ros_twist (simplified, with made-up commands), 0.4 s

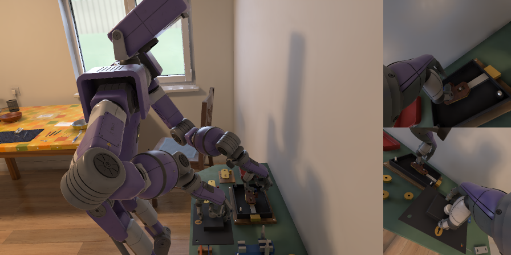R 301 -259 88, 0 0 -100, 100 -3 0, 55, tips 15 12 124, 24 82 125, 6 82 125, -11 43 56. L 477 -96 53, 0 0 -100, -100 7 0, 9, tips 17 -29 106, 18 -64 108, 7 -44 74, -10 -40 65. Base. Camera 266 -961 686, -2 92 -38, 100 -1 -6

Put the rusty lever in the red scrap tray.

right_twist: {linear: {x: 0.000, y: 0.000, z: 0.000}, angular: {x: 0.00, y: 0.00, z: 0.00}}
right_gripper: {position: 0.040}
right_thumb: {thumb_x: 0.000, thumb_y: 0.000, thumb_z: 0.000}
right_index: {index_x: 0.000, index_y: 0.000, index_z: 0.000}
right_middle: {middle_x: 0.000, middle_y: 0.000, middle_z: 0.000}
right_ring: {ring_x: 0.000, ring_y: 0.000, ring_z: 0.000}
left_twist: {linear: {x: -0.002, y: 0.003, z: -0.018}, angular: {x: 0.01, y: 0.00, z: 0.01}}
left_gripper: {position: 0.009}
left_thumb: {thumb_x: 0.000, thumb_y: 0.000, thumb_z: 0.000}
left_index: {index_x: 0.000, index_y: 0.000, index_z: 0.000}
left_middle: {middle_x: 0.000, middle_y: 0.000, middle_z: 0.000}
left_ring: {ring_x: 0.000, ring_y: 0.000, ring_z: 0.000}
cmd_vel: {linear: {x: 0.000, y: 0.000}, angular: {z: 0.000}}
